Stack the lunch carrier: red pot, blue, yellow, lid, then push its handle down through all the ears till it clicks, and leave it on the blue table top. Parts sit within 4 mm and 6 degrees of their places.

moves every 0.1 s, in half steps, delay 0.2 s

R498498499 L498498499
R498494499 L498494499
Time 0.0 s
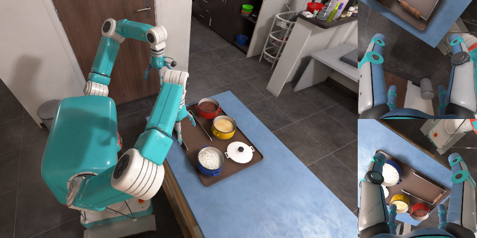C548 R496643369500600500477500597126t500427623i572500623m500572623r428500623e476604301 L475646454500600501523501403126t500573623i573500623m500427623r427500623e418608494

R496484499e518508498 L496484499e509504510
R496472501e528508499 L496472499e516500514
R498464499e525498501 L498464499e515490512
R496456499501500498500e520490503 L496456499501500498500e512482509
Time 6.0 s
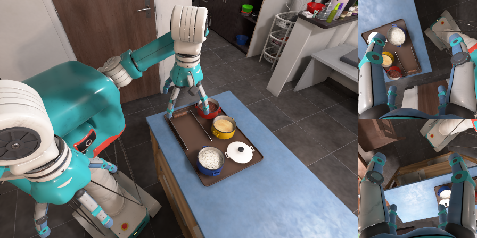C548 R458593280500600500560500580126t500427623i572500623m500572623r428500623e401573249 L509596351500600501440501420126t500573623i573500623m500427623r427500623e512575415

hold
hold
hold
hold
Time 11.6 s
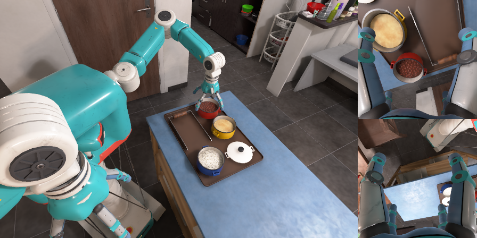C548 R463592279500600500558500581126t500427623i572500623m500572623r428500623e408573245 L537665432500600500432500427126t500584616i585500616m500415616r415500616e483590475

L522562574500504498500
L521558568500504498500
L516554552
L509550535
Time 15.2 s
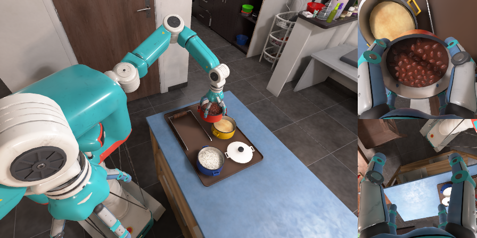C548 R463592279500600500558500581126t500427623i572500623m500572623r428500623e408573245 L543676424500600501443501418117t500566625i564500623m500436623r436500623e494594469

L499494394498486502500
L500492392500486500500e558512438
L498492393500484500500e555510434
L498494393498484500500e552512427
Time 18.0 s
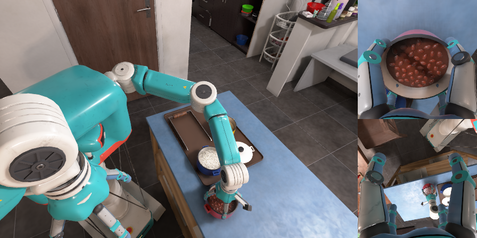C548 R463592279500600500558500581126t500427623i572500623m500572623r428500623e408573246 L545697322501600500493500400117t500566625i564500623m500436623r436500623e522619386

L500498502t500501500i501500500m500499500r499500500
L500494502t500502500i502500500m500498500r498500500
L499488504t500502501i503500501m500497501r497500501
L498466510500502502500t500503500i503500501m500497501r497500501
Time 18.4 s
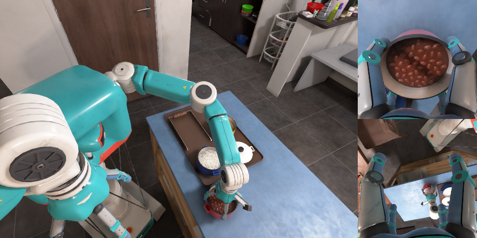C548 R463593279500600500558500581126t500427623i572500623m500572623r428500623e408573246 L545697322500600500493500400122t500569624i566500623m500433623r433500623e522619386

L496446520500506500500t500512494i513500496m500487496r488500496
L491444545500514500500t500518487i516500492m500484492r484500492
L487454571500522500500t500514491
L486470587500526500500t500505496i508500495
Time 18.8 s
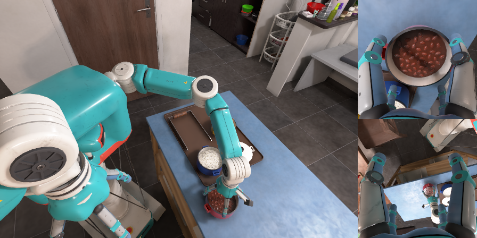C548 R463592279500600500558500581126t500427623i572500623m500572623r428500623e408573246 L544688327500600500488500401126t500580619i577500621m500423621r424500621e524613393

L484484595500526500500t500499501
L484492597500526500500
L483494594500526502500
L484494589500524502500
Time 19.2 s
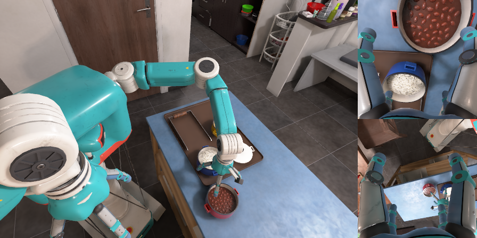C548 R463592279500600500558500581126t500427623i572500623m500572623r428500623e408573246 L541684347501600500468500405126t500585615i584500616m500416616r415500616e525608414

L486498579500522500500
L490510559502518500500
L493520542502510500500
L496514520500504500500
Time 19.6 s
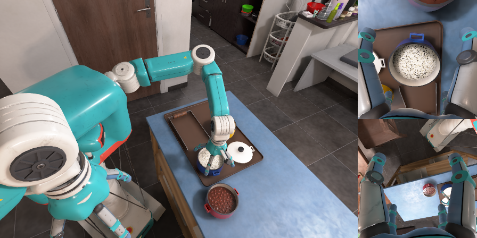C548 R463592279500600500558500581126t500427623i572500623m500572623r428500623e408573246 L538684364500600500453500412126t500585616i584500616m500415615r415500616e522606430

L498504508
hold
hold
L500516500t500495504i496500503m500503503r504500503
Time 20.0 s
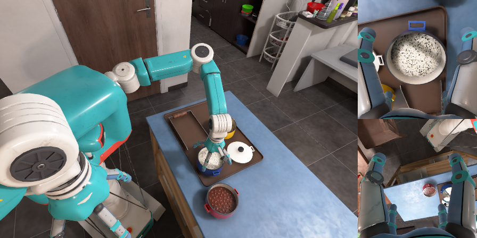C548 R463592279500600500558500581126t500427623i572500623m500572623r428500623e408573246 L538687366500600500451500413126t500585616i584500616m500415615r415500616e522606432

L500536500t500487507i489500507m500511507r512500507
L500540502t500487507i488500507m500512507r512500507e504514489
L500534502t500488504i488500505m500513505r512500505
L500518500i488500503m500512503r511500503
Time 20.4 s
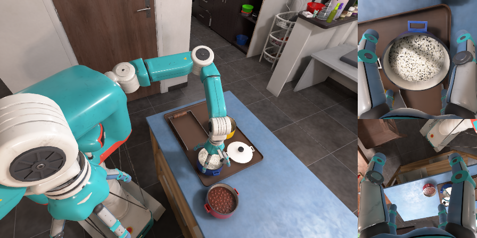C548 R463593279500600500558500581126t500427623i572500623m500572623r428500623e408573246 L538693367500600500451500413126t500575622i577500621m500422620r423500621e523609430

Lt500496500i489500501m500510501r511500501
Lt500498500i493500501m500507501r513500500
Lt500497500i502500500m500499500r499500500
Li497500501m500503501r502500501
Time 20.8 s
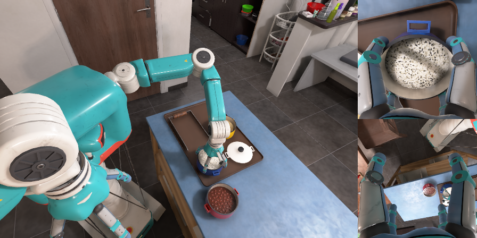C548 R463592279500600500558500581126t500427623i572500623m500572623r428500623e408573246 L538696367500600500451500413122t500568623i567500623m500433623r433500623e523610429

Lt500490503i477500503m500522503r521500503
Lt500477504i457500500m500543500r542500500
L498492500t500466503i446500495m500555495r555500495
L498472498500504500500r554500494
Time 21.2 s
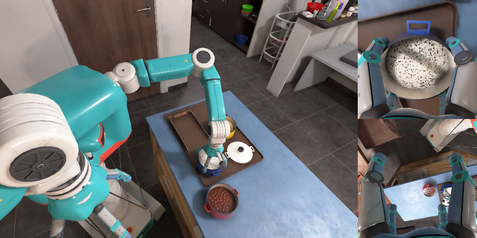C548 R463592279500600500558500581126t500427623i572500623m500572623r428500623e408573246 L538696367500600500451500413119t500566624i566500623m500434623r434500623e523610429

L499448494500510500500
L501442486500522500500
L502448480500532498500
L502456472500534500500
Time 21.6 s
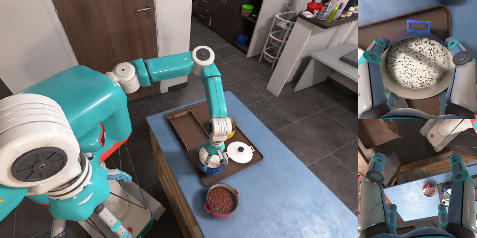C548 R463592279500600500558500581126t500427623i572500623m500572623r428500623e408573246 L538688365500600500444500417118t500565624i565500623m500434623r435500623e522607430

L503462466500534500500
L504468460500534500500
L505472458498534500500
L505476456498536498500
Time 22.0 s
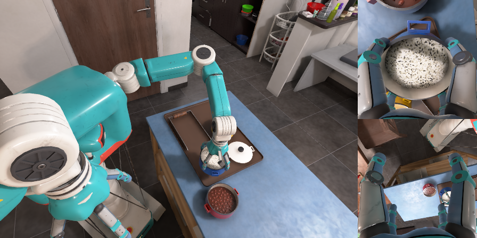C548 R463592279500600500558500581126t500427623i572500623m500572623r428500623e408573246 L539681357500600500424500435118t500565624i565500623m500434623r435500623e523605424

L505480456500536498500
L505480454500534500500
L505482456500534500500
L505482456498534498500
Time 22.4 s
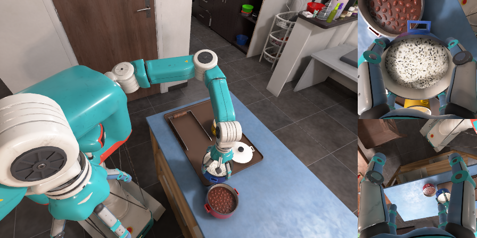C548 R463592279500600500558500581126t500427623i572500623m500572623r428500623e408573246 L541677347500600500409500458118t500565624i565500623m500434623r435500623e525606415

L505482456498534498500e500494453
Re496496499 L505482454500534500500e498498453
L505482454500534500500e498502453
L505484454498534500500
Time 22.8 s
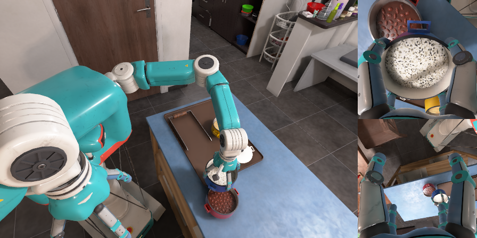C548 R463593279500600500558500581126t500427623i572500623m500572623r428500623e408573246 L543674337500600500401500483118t500565624i565500623m500434623r435500623e525606405

L503488456498534498500
L505492454498534498500
L505502458500534500500
L503518468500530500500
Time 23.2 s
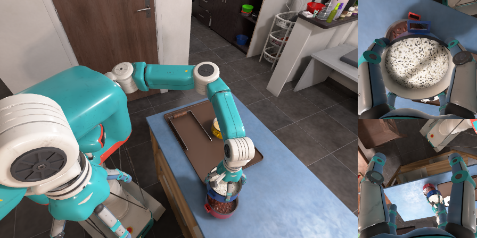C548 R463592279500600500558500581126t500427623i572500623m500572623r428500623e408573246 L545673327500600500400500510118t500565624i565500623m500434623r435500623e524607395

L502528482500522498500
L499518494500512498500
hold
hold
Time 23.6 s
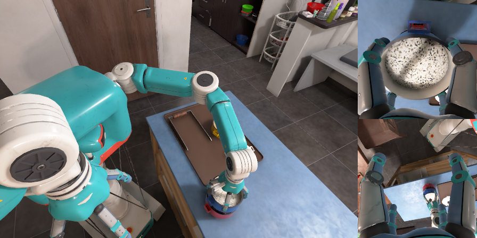C548 R463593279500600500558500581126t500427623i572500623m500572623r428500623e408573246 L545678322500600501404500527118t500565624i565500623m500434623r435500623e523611389

hold
Lt500468502i447499495r553499494
Re499494496 L500500502
L498512502502498502500i447499495r553499494
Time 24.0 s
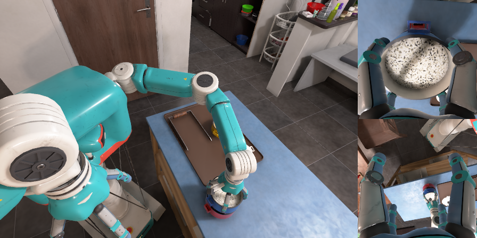C548 R463592279500600500558500581126t500427623i572500623m500572623r428500623e408573246 L545678322500600500404500527118t500565624i565500623m500434623r435500623e523611389

L498520500i447499495r553499494
L496520501i447499495r553499494
L500508502i447499495r553499494
L498500502i447499495r553499494
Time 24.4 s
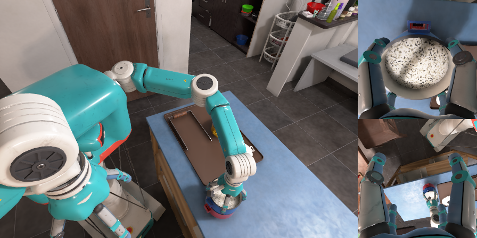C548 R463593279500600500558500581126t500427623i572500623m500572623r428500623e408572245 L545683322499600501403499526118t500565624i565500623m500434623r435500623e522613388

Li447499495r553499494
Li447499495r553499494
Li447499495r553499494
Lt500484502i472499502m500528502r528499502
Lt500501500i500500501m500500501r500500501
L498494502t500502500i501500500m500499500r499500500
L498490502t500502500i502500500m500498500r498500500
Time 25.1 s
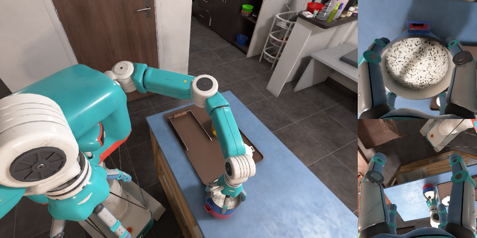C548 R463592279500600500558500581126t500427623i572500623m500572623r428500623e408572246 L545683322499600501403499526121t500567623i567500623m500433623r433500623e522614388

L501474506500498500500t500503500i503500500m500498500r497500500
L501450515t500507498i508500499m500492499r491500499
L504446540500496500500t500516492i517500492m500484493r484500493
L511462574500492500500t500513493i517500491r486500493
L517482597500490500500i510500494
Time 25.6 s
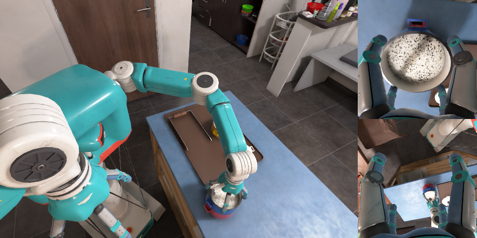C548 R463592279500600500558500581126t500427623i572500623m500572623r428500623e408572246 L545677324499600501403499525126t500573622i574500622m500427622r427500622e523609393

L517498606500490500500t500503498i503500498
L515506603500492500500
L515510603500492500500
L515510603500490500500
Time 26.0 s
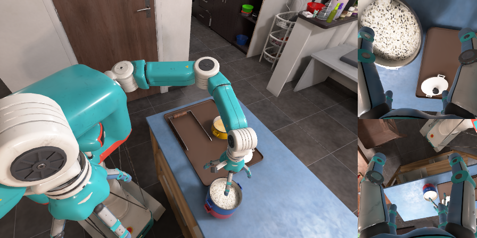C548 R463592279500600500558500581126t500427623i572500623m500572623r428500623e408572246 L549674345500600501402499518126t500584616i586500616m500415616r416500616e525606414

L515510605500490500500e483486584
L515510603500490500500
L516508601500490500500
L517510604500492500500
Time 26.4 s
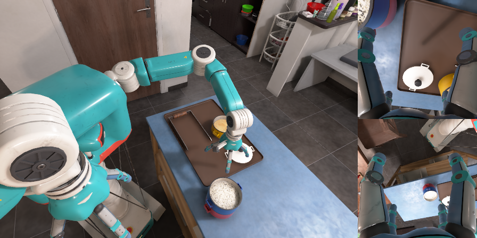C548 R463592279500600500558500581126t500427623i572500623m500572623r428500623e408572246 L552677368500600501401500511126t500585616i585500616m500415616r415500616e521604432

L517510606500490500500
L515510605500490500500
L517510604500490500500
L516510599500490500500
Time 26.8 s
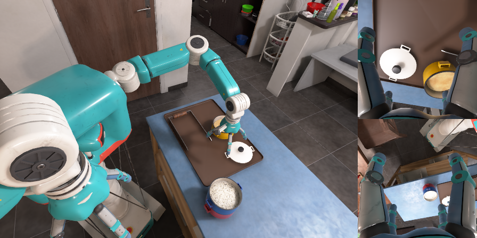C548 R463592279500600500558500581126t500427623i572500623m500572623r428500623e408572246 L556680391500600500400500503126t500585616i585500616m500415616r415500616e515603448

L515510593500492498500
L512514578500494498500
L509524557500494500500
L503524533
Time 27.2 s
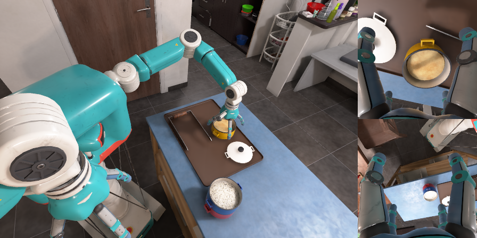C548 R463592279500600500558500581126t500427623i572500623m500572623r428500623e408572246 L559682412500600500400500497126t500585616i585500616m500415616r415500616e508602457

L501512513
hold
hold
hold
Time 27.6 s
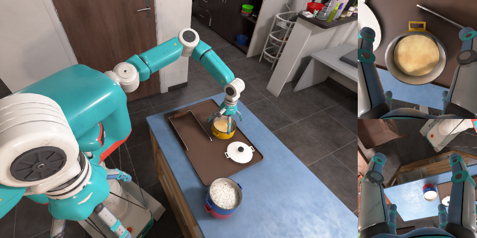C548 R463592279500600500558500581126t500427623i572500623m500572623r428500623e408572246 L560687418500600500400500495126t500585616i585500616m500415616r415500616e508603458

L500516498t500491505i490500506m500509505r509500505
L502536498t500488507i486500507m500512507r513500507
L500542500t500489507i487500507m500512507
L500534502t500492503i488500503m500510504r510500504
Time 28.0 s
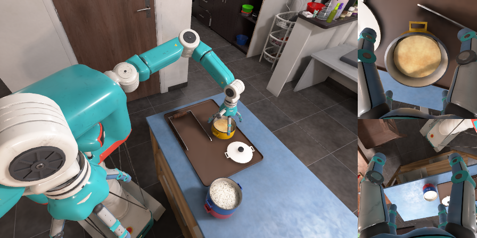C548 R463592279500600500558500581126t500427623i572500623m500572623r428500623e408572246 L560691418500600500400500495126t500578620i579500620m500421619r421500619e509605457

L498518502t500493501i490500501m500510502r509500502
Lt500494500i487500500m500513501r514500501
Lt500496500i498500500m500500501r504500500
Lt500496500i501500501m500498500r498500500
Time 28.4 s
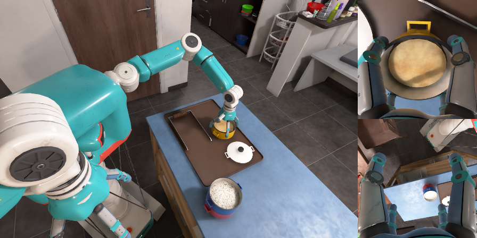C548 R463592279500600500558500581126t500427623i572500623m500572623r428500623e408572246 L560696418500600500400500495122t500568623i566500622m500432623r432500623e510607456

Lt500496502i487500503m500512503r511500503
Lt500484504i466500502m500536502r533500503
Lt500470503i448500495m500553496r551500497
L500494500t500466502i446500493m500554495r553500495
L498470491r553500495e498486500
L497444477498502500500e496474499
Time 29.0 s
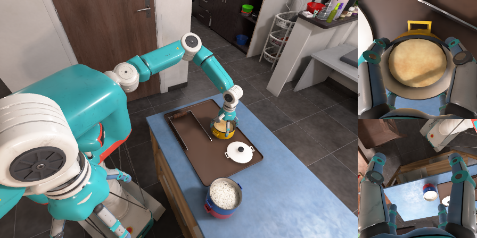C548 R463592279500600500558500581126t500427623i572500623m500572623r428500623e408572246 L560696418500600500400500495118t500565624i565500623m500434623r434500623e510607456

L490434451498506500500
L484436427500508500500
L484446411500508500500
L483454405500508500500
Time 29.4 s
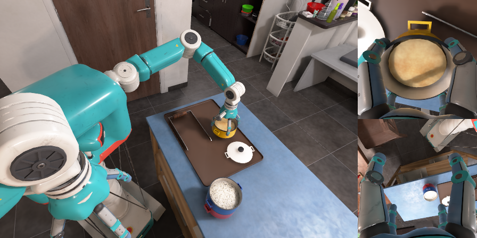C548 R463592279500600500558500581126t500427623i572500623m500572623r428500623e408572245 L559685410500600500400500498117t500565624i564500623m500434623r434500623e511602454

L481460404500510500500
L481460404500510500500
L481460406500508500500
L483458405500508500500
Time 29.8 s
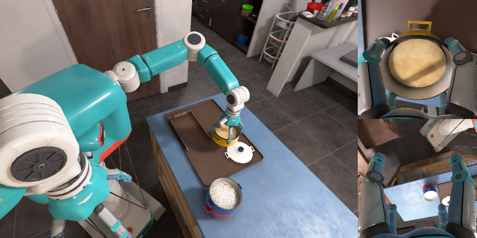C548 R463592279500600500558500581126t500427623i572500623m500572623r428500623e408572245 L556677389500600500400500505117t500565624i564500623m500434623r434500623e516602444

L483460405500510500500e522490433
L481460404498510500500
L481458406498508500500
L481458406500508500500
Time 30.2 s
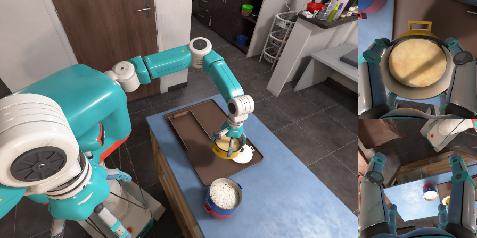C548 R463593279500600500558500581126t500427623i572500623m500572623r428500623e408572246 L553669368500600500401500511117t500565624i564500623m500434623r434500623e522601429

L481460406500510498500
L481460404500510498500
L481462404500508500500
L481468406498508500500
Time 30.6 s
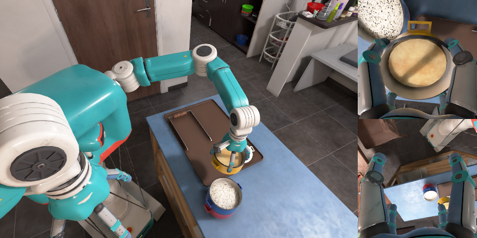C548 R463592279500600500558500581126t500427623i572500623m500572623r428500623e408572246 L549661346500600500402500518117t500565624i564500623m500434623r434500623e524600411

L483488413498508500500
L485510425500508500500
L491532455500506500500
L495542483498504500500
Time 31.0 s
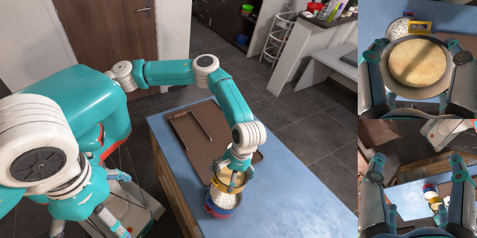C548 R463592279500600500558500581126t500427623i572500623m500572623r428500623e408572246 L546657326500600500403500524117t500565624i564500623m500434623r434500623e522601392

R497496504 L498528498i447499493m501553495r553499495
Li447499493m501553495r553499495
Li447499493m501553495r553499495
Li447499493m501553495r553499495
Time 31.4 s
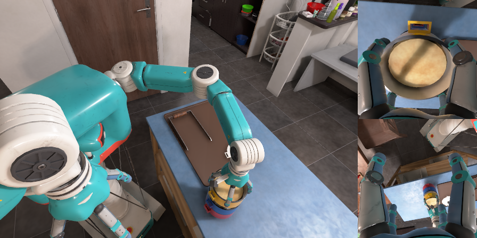C548 R463592279500600500558500581126t500427623i572500623m500572623r428500623e407572246 L545665322499600500404500527117t500565624i564500623m500434623r434500623e522605390

Li447499493m501553495r553499495
Li447499493m501553495r553499495
Li447499493m501553495r553499495
L497492504i447499493m502553495r553499495
Li447499493m502553495r553499495
Li447499493m502553495r553499495
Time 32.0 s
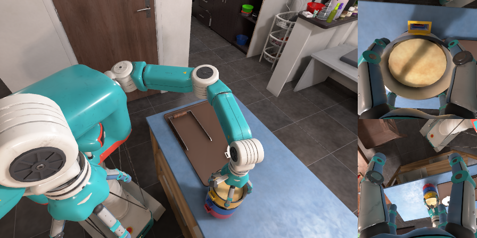C548 R463592279500600500558500581126t500427623i572500623m500572623r428500623e407572246 L545665322500600500404500527117t500565624i564500623m500434623r434500623e522605390

Li447499493m502553495r553499495
Li447499493m502554495r553499495
L498502500502500498500i447499493m502554495r553499495
L498516498i447499493m502554495r553499495e498504491
L498524498502498500500i447498493m502554495r553499495e497506493
L498520500i447498493m502554495r553499495
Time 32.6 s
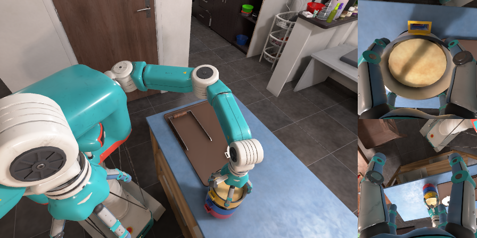C548 R463592279500600500558500581126t500427623i572500623m500572623r428500623e407572246 L545667322500600501404500527117t500565624i564500623m500434623r434500623e522605389

L498512502i447498493m502554495r553499495
Li447498493m502554495r553499495
Li447498493m502554495r553499495
Li447498493m502554495r553499495
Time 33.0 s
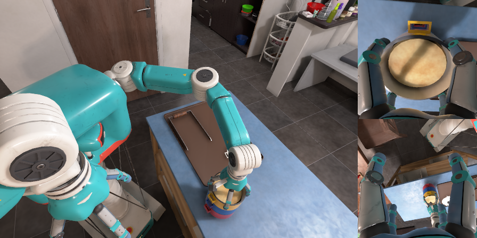C548 R463592279500600500558500581126t500427623i572500623m500572623r428500623e407572245 L545670321500600501403500526117t500565624i564500623m500434623r435500623e522606389

Li447498493m502554495r553499495
L498500502t500484502i472499501m501528502r527499502
L498498502t500501500i500500501m500500501r500500501
L498496502t500501500i501500500m500499500r499500500
L498492502t500502500i502500500m500498500r498500500
L498482502t500503501i502500501m500498501r497500501
L500466502t500507498i509500499m500493499r492500499
L500454500t500508497i509500498m500492498r492500498
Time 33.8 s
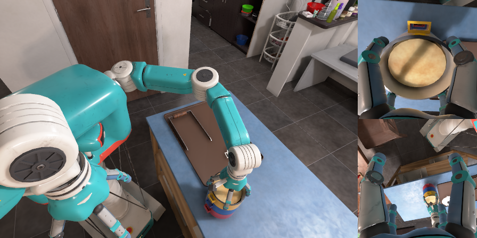C548 R463592279500600500558500581126t500427623i572500623m500572623r428500623e407572245 L545669322500600501403499526125t500569624i568500623m500430623r431500623e522606389

L498446500m500495498
L498456502t500503499
L498476502
hold
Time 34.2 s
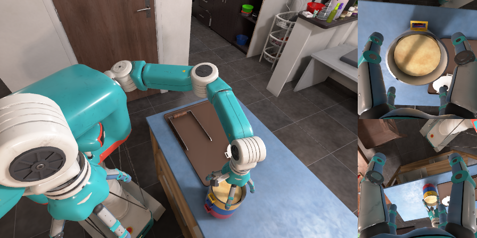C548 R463592279500600500558500581126t500427623i572500623m500572623r428500623e407572245 L545659322500600501403500526126t500577621i577500621m500424621r423500621e522601389

hold
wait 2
L504472511t500493502i496500502m500504502r506500502
L510452522t500485502i488500502m500511502r513500502
L523464548498496500500i488500502m500511502
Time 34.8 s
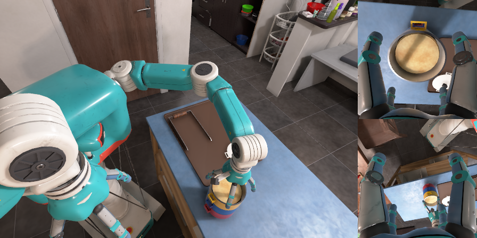C548 R463592279500600500558500581126t500427623i572500623m500572623r428500623e407572245 L545658322500600501403499526126t500577621i577500621m500424621r423500621e522600390

L536492573500494500500t500493501i489500501m500511501r512500501
L543516587500492500500t500493500i488500500m500512500r512500500
L543530587500492500500i488500500m500511500r512500500
L542534584500492500500t500495500i488500500m500511500r511500500
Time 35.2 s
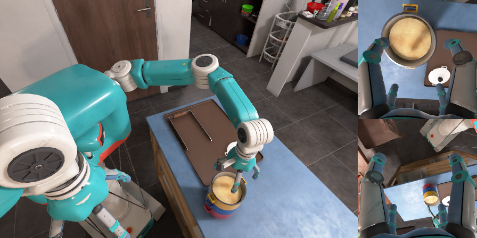C548 R463592279500600500558500581126t500427623i572500623m500572623r428500623e407572245 L551653334500600501403500523113t500563623i564500623m500436623r438500623e524599402

L542534582500492500500t500496500i488500500m500512500r512500500
L542534584500492500500t500494500i488500500m500512500r512500500
L542534582500494500500t500493500i488500500m500512500r512500500
L542534582500494498500t500491500i488500500m500512500r512500500e497510546
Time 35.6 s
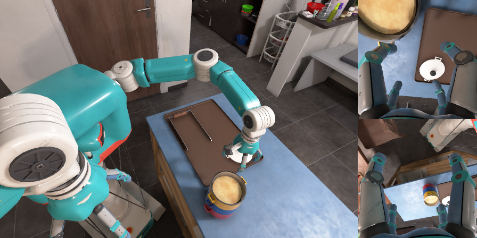C548 R463592279500600500558500581126t500427623i572500623m500572623r428500623e407572245 L561661353500600501401499517093t500556624i549500623m500450623r452500623e524603416

L542536582498492498500t500491500i495500500m500510500r505500500e495510546
L541542580498492500500t500491500i495500500m500505500r505500500e493516542
L538550575500492500500t500491500i496500500m500504500
L530558561500492500500t500498499i495500499m500505499r505500499
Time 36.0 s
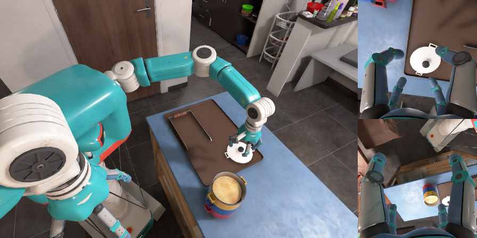C548 R463592279500600500558500581126t500427623i572500623m500572623r428500623e408572246 L570670371500600500401500511070t500546624i538500623m500463623r462500623e523606425

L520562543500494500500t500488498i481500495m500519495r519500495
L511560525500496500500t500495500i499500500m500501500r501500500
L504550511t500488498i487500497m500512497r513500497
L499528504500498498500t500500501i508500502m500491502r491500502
